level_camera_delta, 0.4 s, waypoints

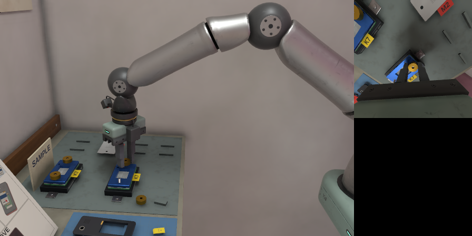R -126 428 708, 0 100 0, 66 0 75, 24. Base. Camera 1337, 1 38 92, 100 -4 0

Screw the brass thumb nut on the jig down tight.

R500502500500611500490 B500501500
